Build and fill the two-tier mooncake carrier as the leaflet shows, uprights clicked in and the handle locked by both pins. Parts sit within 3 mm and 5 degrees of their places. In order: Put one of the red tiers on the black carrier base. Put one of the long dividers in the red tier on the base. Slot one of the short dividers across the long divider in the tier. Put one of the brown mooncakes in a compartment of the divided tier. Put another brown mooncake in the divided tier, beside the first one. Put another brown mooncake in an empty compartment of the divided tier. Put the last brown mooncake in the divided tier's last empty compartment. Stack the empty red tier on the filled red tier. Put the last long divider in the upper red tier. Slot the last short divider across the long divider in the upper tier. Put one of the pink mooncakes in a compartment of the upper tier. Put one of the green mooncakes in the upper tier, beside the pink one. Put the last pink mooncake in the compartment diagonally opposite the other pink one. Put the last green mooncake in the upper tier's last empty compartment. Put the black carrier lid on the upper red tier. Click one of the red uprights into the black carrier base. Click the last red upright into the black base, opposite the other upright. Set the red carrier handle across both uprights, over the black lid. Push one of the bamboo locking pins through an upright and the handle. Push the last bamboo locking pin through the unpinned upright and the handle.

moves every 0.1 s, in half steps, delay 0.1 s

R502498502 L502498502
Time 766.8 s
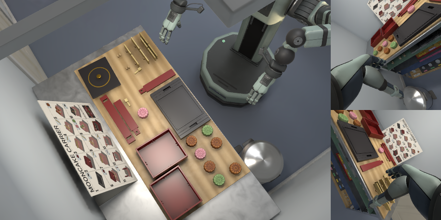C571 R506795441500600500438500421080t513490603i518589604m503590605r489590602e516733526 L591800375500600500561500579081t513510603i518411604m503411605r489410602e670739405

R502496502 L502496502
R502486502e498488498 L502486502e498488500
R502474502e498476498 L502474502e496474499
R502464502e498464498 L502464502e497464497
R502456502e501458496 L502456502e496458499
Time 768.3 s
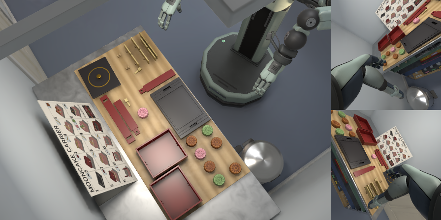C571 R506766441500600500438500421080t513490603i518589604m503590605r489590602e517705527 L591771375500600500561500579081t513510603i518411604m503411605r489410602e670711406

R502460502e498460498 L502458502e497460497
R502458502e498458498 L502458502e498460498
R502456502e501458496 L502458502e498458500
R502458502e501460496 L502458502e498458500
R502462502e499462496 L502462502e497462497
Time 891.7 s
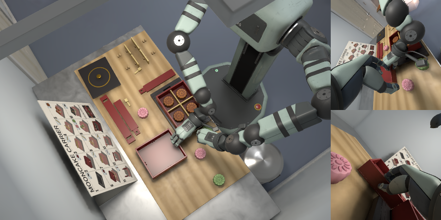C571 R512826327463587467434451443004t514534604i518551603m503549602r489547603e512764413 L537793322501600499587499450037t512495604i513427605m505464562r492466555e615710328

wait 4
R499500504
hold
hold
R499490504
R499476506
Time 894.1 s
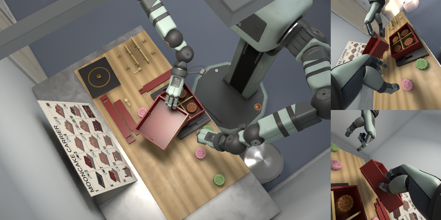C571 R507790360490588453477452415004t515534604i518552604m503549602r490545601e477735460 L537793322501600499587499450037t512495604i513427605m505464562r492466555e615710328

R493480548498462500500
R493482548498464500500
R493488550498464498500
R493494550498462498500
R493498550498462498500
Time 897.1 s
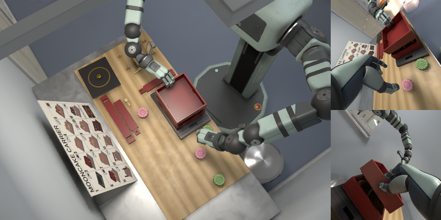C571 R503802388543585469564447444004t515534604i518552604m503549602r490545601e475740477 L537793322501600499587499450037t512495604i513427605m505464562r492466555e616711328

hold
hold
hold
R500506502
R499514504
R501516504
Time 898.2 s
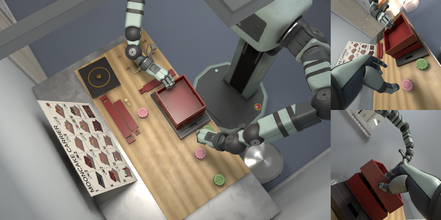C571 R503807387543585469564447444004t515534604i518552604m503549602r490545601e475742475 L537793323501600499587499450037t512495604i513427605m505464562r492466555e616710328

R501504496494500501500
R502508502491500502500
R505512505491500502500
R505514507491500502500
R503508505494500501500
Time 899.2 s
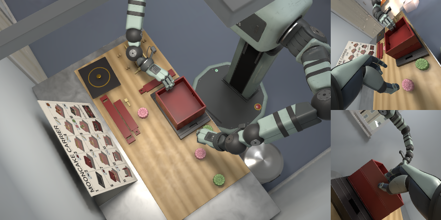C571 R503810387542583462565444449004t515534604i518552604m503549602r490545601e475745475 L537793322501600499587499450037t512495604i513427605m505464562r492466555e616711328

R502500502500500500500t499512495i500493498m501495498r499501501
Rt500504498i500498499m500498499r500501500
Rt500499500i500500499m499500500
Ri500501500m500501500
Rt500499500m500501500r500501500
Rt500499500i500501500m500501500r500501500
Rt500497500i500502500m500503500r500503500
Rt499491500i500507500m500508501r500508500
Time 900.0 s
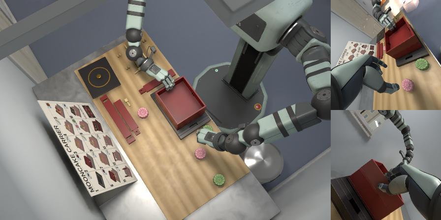C571 R503810387542583463565444449009t515531604i518555604m502551602r490547601e475745475 L537793323501600499587499450037t512495604i513427605m505464562r492466555e616711328

Rt498489500i500507501m501508502r500510500
Rt498492500m501506502
Ri500501501m501502502r499505501
Rt499499500i500499500m500500501
Ri500497500m500498501
Ri500497500
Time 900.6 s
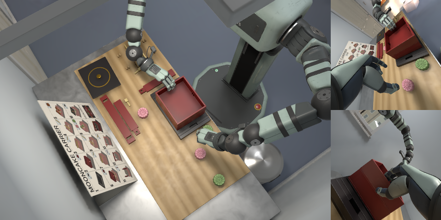C571 R503810387542583462565444449025t513521604i518560605m503558605r489558602e475745475 L537793323501600499587499450037t512495604i513427605m505464562r492466555e616711328

Ri500497500m500499500
R502494500t500501500m500498500r500498500
R502474500m500499500
R501454504500502500500t500506499i500497499m500498499
R494462517506514501500t499501500i500499500m500499500
R485480531510528500500t500504499i500497499m500498499
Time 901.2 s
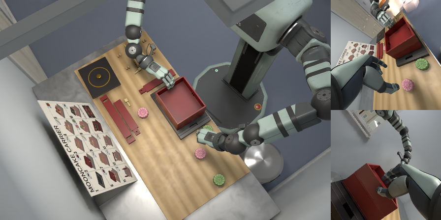C571 R502803388540584462563445445019t513524604i518556605m503556605r489556602e476741480 L537793322501600499587499450037t512495604i513427605m505464562r492466555e616711328

R479494538513532499500t501511497i500493499m500496499
R479498540513532499500t500499500i500501500m500500501
R477502540513534499500i500502501m500501501e515504563
R479504540513534499500t499493502
R479504540513534499500m500501500
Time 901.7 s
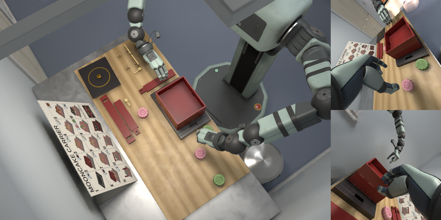C571 R495803399529588462541453422018t513524604i518556605m503555605r489556602e480740498 L537793323501600499587499450037t512495604i513427605m505464562r492466555e616711328

R479504540513532499500
R479506540513532499500
R479506538513534499500
R479506538512534501500
R479508538513534499500
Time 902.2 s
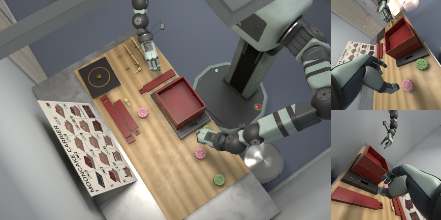C571 R488805409518592465514463408020t512523605i518556605m503556605r489556602e487741512 L537793323501600499587499450037t512495604i513427605m505464562r492466555e616711328

R479508538513532499500
R479508538515532499500
R478508536515534499500
R478510536512534501500
R480512536512532501500
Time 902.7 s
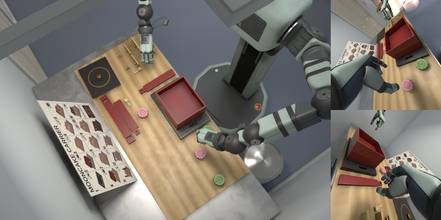C571 R481808419508596473483474405020t512523605i518556605m503556605r489556602e494744521 L537793323501600499587499450037t512495604i513427605m505464562r492466555e616711328

R480512536513532499500
R480512536513534499500
R480512536513534499500
R480514536513532499500
R480516534515532499500
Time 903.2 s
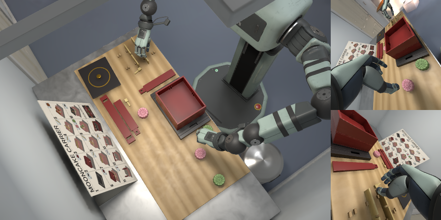C571 R475812430503598482454486412020t512523605i518556605m503556605r489556602e498745526 L537793323501600499587499450037t512495604i513427605m505464562r492466555e616711328

R480518534515534499500
R480518533513534499500
R482522533513532499500
R483526531512532501500
R484530525512532501500
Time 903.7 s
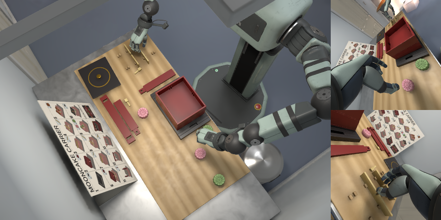C571 R469818439500600494429496430020t512523605i518556605m503556605r489556602e497745525 L537793323501600499587499450037t512495604i513427605m505464562r492466555e616711328

R488530518513530499500
R496518509508518500500
R499504504
hold
hold
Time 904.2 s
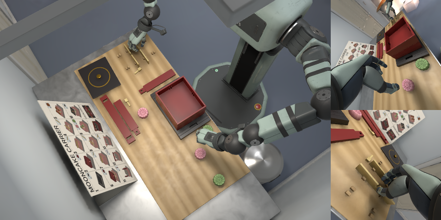C571 R467823441500600500420500440020t512523605i518556605m503556605r489556602e493744521 L537793323501600499587499450037t512495604i513427605m505464562r492466555e616711328

R504512501500500498500
R504526501498500498500
R504530501
R504526501500500500500
R502518500
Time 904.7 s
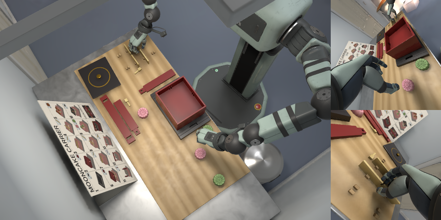C571 R467829441501600500420501441020t512523605i518556605m503556605r489556602e492744519 L537793323501600499587499450037t512495604i513427605m505464562r492466555e616711328

R502512500
R502506500
hold
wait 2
Rt501510499i501496500m500494499
Rt501511499i500492498m500492497
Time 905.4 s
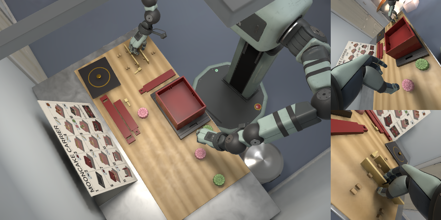C571 R467830441501600500420501441020t512523605i518556605m503555605r489556602e491744518 L537793323501600499587499450037t512495604i513427605m505464562r492466555e616711328

Rt501512499i500492498m500492497
Rt502511497i499492497m500492496
Rt502511497i499492497m501493496
Rt502516494i500492497m501493496
Rt502517493i500493497
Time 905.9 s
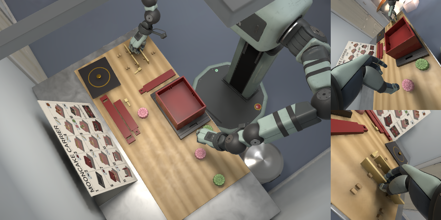C571 R467830442501600500420501441000t514534604i518547603m504546602r489556602e491744518 L537793323501600499587499450037t512495604i513427605m505464562r492466555e616711328

hold
hold
R502482500
R504462499
R509442488500498498500
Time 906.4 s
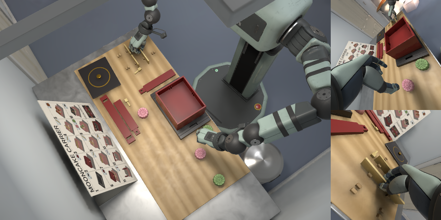C571 R467827441501600500420500441000t514535604i518548603m504546602r489556602e492744519 L537793323501600499587499450037t512495604i513427605m505464562r492466555e616711328

R518432473503496495500
R531430454506494493500
R540436439508494494500
R544444430508494494500e447452400
R548452425508494494500
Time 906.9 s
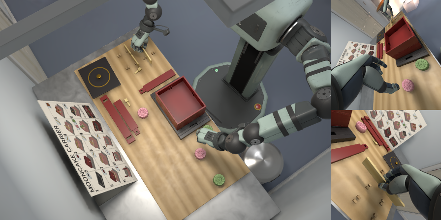C571 R475810429506600505423507436000t515535604i518548603m504546602r489556602e483735505 L537793323501600499587499450037t512495604i513427605m505464562r492466555e615711328

R552458423506492493500
R552460422506492493500
R553464420506494493500
R553468420506494493500
R553470418506494493500e514452390
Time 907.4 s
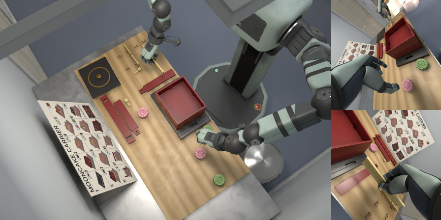C571 R489800407512599511428516432000t515535604i518548603m504546602r489556602e478720473 L537793323501600499587499450037t512495604i513427605m505464562r492466555e616711328

R553472418506492493500e523456397
R553476418506492493500
R553480420506492493500
R555484420506492493500
R553488420504494493500
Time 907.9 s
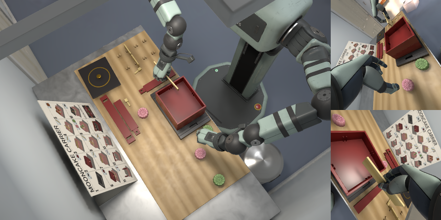C571 R502795387516597518434524429000t515535604i518548603m504546602r489556602e486712447 L537793322501600499587499450037t512495604i513427605m505464562r492466555e616711328

R553496420504494493500e539508417
R549506427505494495500e538516422
R531524452503494497500
R515534479501496496500
R503526497500498498500
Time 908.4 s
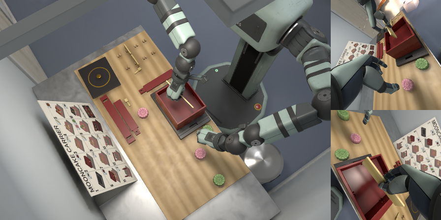C571 R514797369520595523439531427000t515535604i518548603m504546602r489556602e494715430 L537793322500600499587499450037t512495604i513427605m505464562r492466555e616710328

hold
R501500504
hold
hold
hold
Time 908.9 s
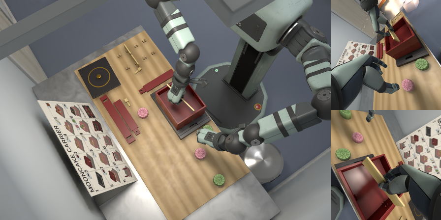C571 R514800368521595523440531426000t515535604i518548603m504546602r489556602e494716430 L537793322501600499587499450037t512495604i513427605m505464562r492466555e616710328

R499498504
R497498505
hold
hold
hold
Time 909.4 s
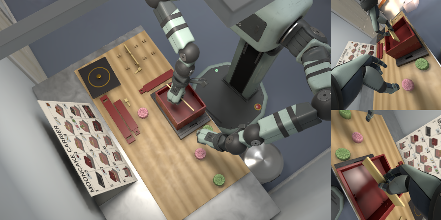C571 R514800369521595523440531426000t515535604i518548603m504546602r489556602e494716430 L537793322501600499587499450037t512495604i513427605m505464562r492466555e616711328

R499508504503494488500
R497516505502490480500
R497518505502494484500
R499514506501502494500
R499508504500516500500
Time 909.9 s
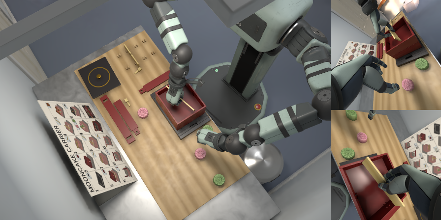C571 R514803369529592526447539425000t515535604i518548603m504546602r489556602e491720432 L537793322501600499587499450037t512495604i513427605m505464562r492466555e616711328

R501504504500526500500
R501506504500530500500
R501508504500528500500
R499510504500516500500
R499510504
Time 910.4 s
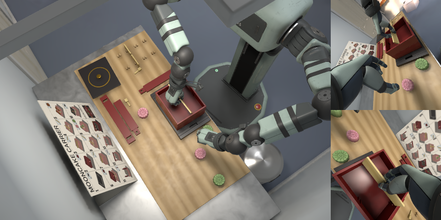C571 R514805369534592519431539439000t515535604i518548603m504546602r489556602e492721430 L537793322500600499587499450037t512495604i513427605m505464562r492466555e616711328

R500506502
R500504502
R498502502
R496502501498500502500
R500502502493500513500
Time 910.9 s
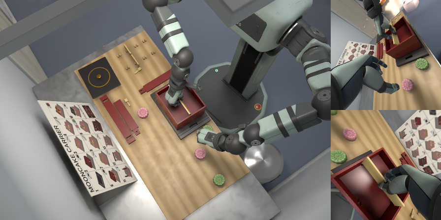C571 R513807369534592519431538439000t515535604i518548603m504546602r489556602e492722430 L537793322501600499587499450037t512495604i513427605m505464562r492466555e616710328

R505500507487500522500
R508500508482500527500e508496492
R508502508482500527500e509502488
R508504508485500521500
R507504506488500516500
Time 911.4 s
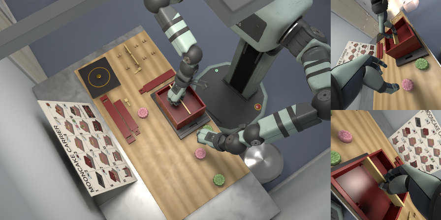C571 R514808369515599506425515435000t515535604i518548603m504546602r489556602e494721427 L537793322501600499587499450037t512495604i513427605m505464562r492466555e616711328

R503502505494500509500
hold
hold
R499506504
R499514504
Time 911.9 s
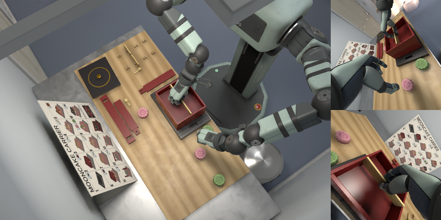C571 R514809370510600502425509435000t515535604i518548603m504546602r489556602e495721426 L537793322501600499587499450037t512495604i513427605m505464562r492466555e616711328

R500516502
R500514502
R502512502
R501510504
hold
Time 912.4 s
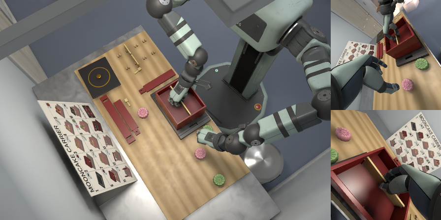C571 R514813369510600502425509435000t515535604i518548603m504546602r489556602e495724425 L537793322501600499587499450037t512495604i513427605m505464562r492466555e616711328

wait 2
Rt501512495i499494498m500496498
Rt500504498i500498499m500499499
Rt500499500i500501500m500501500
Rr500501500
Ri500501500m500501500r500502500
R502500502t500499500i500501500m500501500r500502500
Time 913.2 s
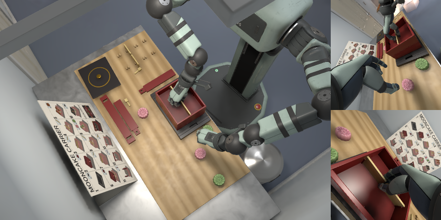C571 R514813370510599502425509435005t515532604i518550604m504548602r489558602e495724425 L537793322501600499587499450037t512495604i513427605m505464562r492466555e616711328

Rt500498500i500502500m500502500r500503500
Rr500501500
Rt500497500i500502500m500502501r500499500
Rt499495500i500503501m500503502r500497500
Rt498495500m500503502r500497500
Rm500502502r500497500
Ri499500501m500502502
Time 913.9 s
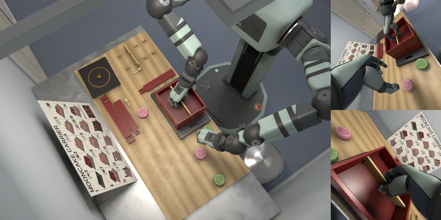C571 R514813369510599502425509435013t514527604i518554604m504552604r489556602e495724425 L537793322501600499587499450037t512495604i513427605m505464562r492466555e616711328

Rt499499500
Rr500499500 Lt500501501i500498501m500500504r500500501
Lt500506501i502492501m499498518r500501511
Lt500512500i504487499m498481535r499494532
Lt500513499i505487498m499454537r498463544
Lt501510498i503492498m499455523r498448534
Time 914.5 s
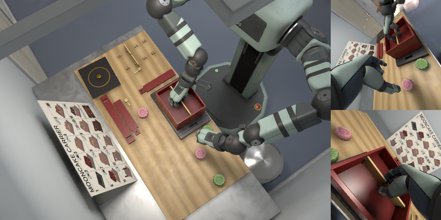C571 R514813369510599502425509435015t512526604i517554605m504554605r489554602e495724425 L537793322501600499587499450055t512503605i516417606m504455591r491466579e616711328

Lm500469508r499456514
Lm500484500r500476500
Lt500501500r500489498
hold
hold
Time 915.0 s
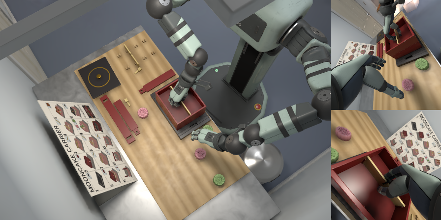C571 R514813369510599502425509435015t512526604i517554605m504554605r489554602e495724425 L537793322501600499587499450081t513511603i518411604m503411606r489412603e616711328

R501474504t500497500i500502500m499502500r500502500
R499450506
R485438521e493450533
R468438542500502502500m500501500e487442550
R449458564
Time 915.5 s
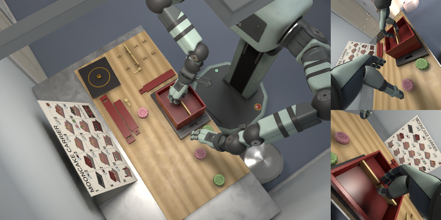C571 R512803372509600502425508435020t512523604i517555605m503555605r489556602e494713432 L537793322500600499587499450081t513511603i518411604m503410605r489410602e616711328

R435484580500502502500
R430502585500502502500
R430510585499502504500
R430516583499502504500e459526600
R432520583501502504500e464534607
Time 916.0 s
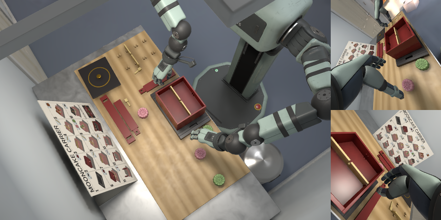C571 R494801393507600501423506436020t512523604i517555605m503556605r489556602e482714458 L537793322501600499587499450081t513511603i518411604m503410605r489410602e616710328

R434524586501502504500e473540613
R432526583499504504500e484544619
R435530582e495550622
R435532582500502502500e507552616
R435532582501502504500e518556613
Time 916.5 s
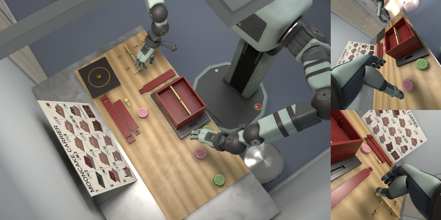C571 R476808415504600500421504438020t512523604i517555605m503556605r489556602e479726490 L537793323501600499587499450081t513511603i518411604m503410605r489410602e616711328

R435534580e528556605
R437538578499502504500
R440538575
R452534561499502504500
R466528544
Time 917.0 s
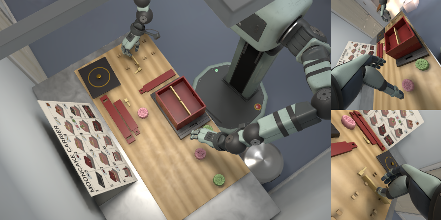C571 R457819436501600500420501440020t512523604i517555605m503556605r489556602e488739514 L537792323501600499587499450081t513511603i518411604m503410605r489410602e616711328

R483516523
hold
hold
hold
hold
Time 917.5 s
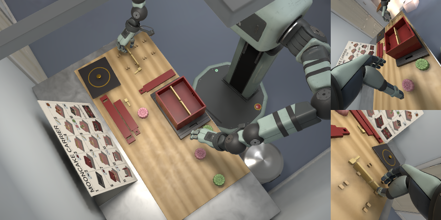C571 R454821439501600500420500440020t512523604i517555605m503556605r489556602e489740516 L537793323501600499587499450081t513511603i518411604m503410605r489410602e616711328

hold
hold
R504496499
hold
R502498498
hold
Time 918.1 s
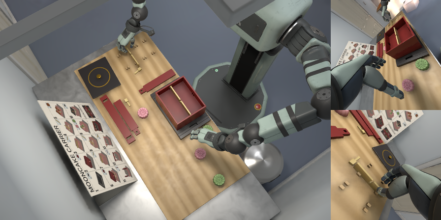C571 R455821439501600500420500440020t512523604i517555605m503556605r489556602e489740516 L537793323501600499587499450081t513511603i518411604m503410605r489410602e616711328

hold
R504514501
R504528501
R502528500
R502524500
